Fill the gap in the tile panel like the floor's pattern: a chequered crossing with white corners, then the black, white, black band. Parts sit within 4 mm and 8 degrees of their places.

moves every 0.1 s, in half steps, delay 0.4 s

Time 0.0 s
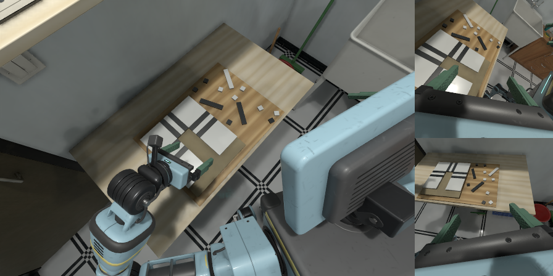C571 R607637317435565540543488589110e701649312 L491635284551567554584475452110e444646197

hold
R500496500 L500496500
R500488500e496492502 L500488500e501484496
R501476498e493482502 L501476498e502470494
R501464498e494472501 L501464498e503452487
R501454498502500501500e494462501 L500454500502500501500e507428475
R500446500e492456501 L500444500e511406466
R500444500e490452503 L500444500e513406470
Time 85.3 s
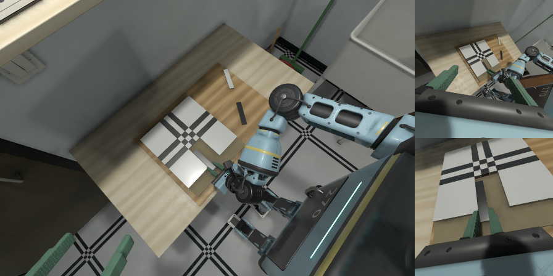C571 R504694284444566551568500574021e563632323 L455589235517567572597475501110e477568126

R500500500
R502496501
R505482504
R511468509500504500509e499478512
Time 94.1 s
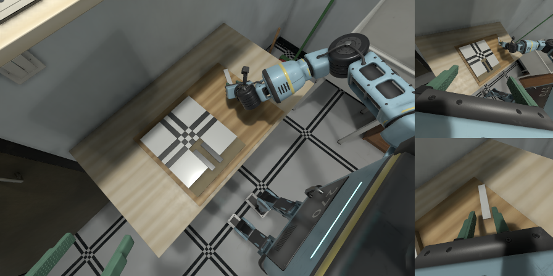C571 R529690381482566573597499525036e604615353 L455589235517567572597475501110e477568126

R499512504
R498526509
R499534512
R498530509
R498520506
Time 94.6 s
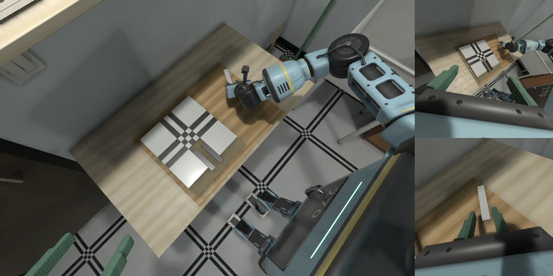C571 R529690381482566573597499524036e604615353 L455589235517567572597475501110e477568126

R500510503500500500478
hold
hold
hold
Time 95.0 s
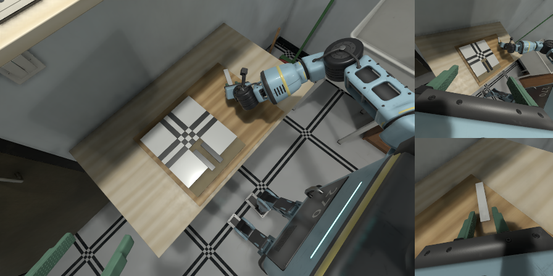C571 R528696383482566573597499524036e602618351 L455589235517567572597475501110e477568126

R500498500
R500482500500500500492
R498462496
R493452469502494501500
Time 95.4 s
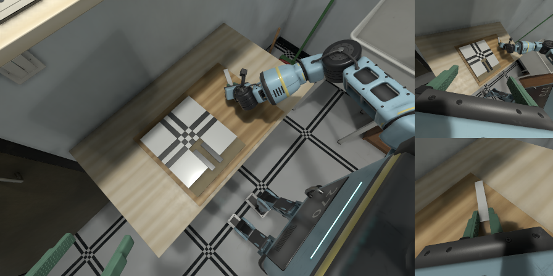C571 R528698384482566573597499524021e602619351 L455589235516567572597475501110e477568126

R489454436503488500500
R482462405501484498500e492482501
R479476387500482500500e478490498
R477484376500480500500
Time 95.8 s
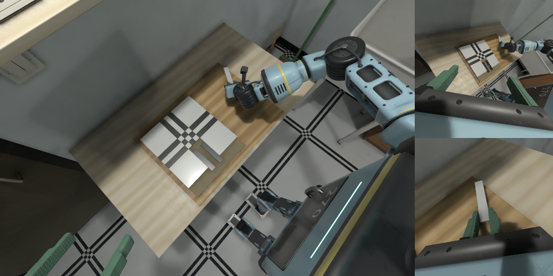C571 R528693383482566573597499524021e603617352 L455589235517567572597475501110e477568126

R479490374500480500500
R477488376500480500500
R479496374500480500500
R479500374500480500500
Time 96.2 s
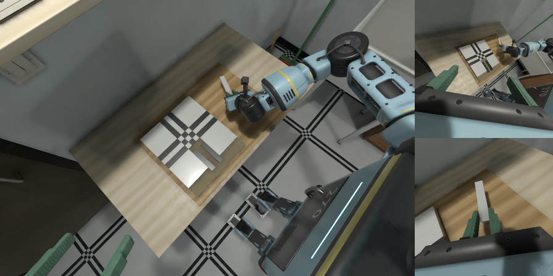C571 R524685358472566570592499538021e600614352 L455589235517567572597475501110e477568127

R477504376500480500500e435522467
R479508374500478500500e431524462
R479508377500478500500e432528454
R481512378500480500500e432534450
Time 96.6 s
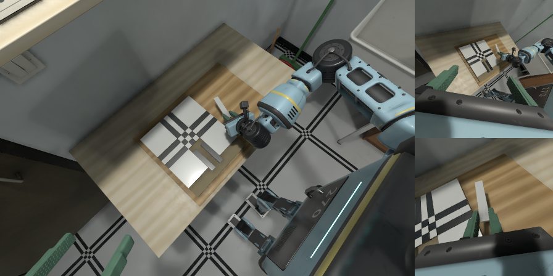C571 R520683334462565566586499550021e593617349 L455589235517567572597475501110e477568126

R480510386500482500500e436532445
R483512401500484500500e447528448
R486510421500486500500
R491508443500490500500
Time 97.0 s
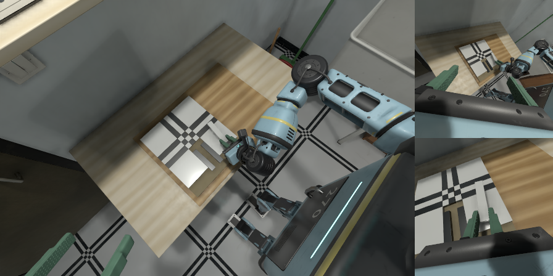C571 R516685308452565559577499563021e579622341 L455589235517567572597475501110e477568126

R495506464500494500500
R496504482
R498502493500498500500
hold
